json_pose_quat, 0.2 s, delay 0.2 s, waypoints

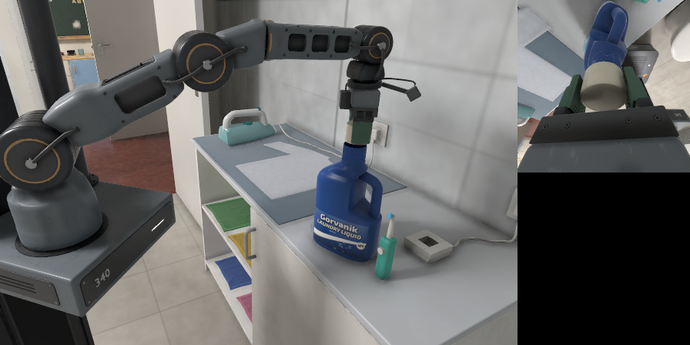R 564 370 1109, 1 1 -100, 19 -98 0, 56. Camera 588 -414 1367, -29 86 -43, 95 31 0
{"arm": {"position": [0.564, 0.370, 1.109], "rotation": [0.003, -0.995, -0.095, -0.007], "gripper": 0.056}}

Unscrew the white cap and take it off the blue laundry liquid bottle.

{"arm": {"position": [0.564, 0.369, 1.111], "rotation": [0.001, -0.996, -0.094, -0.002], "gripper": 0.046}}
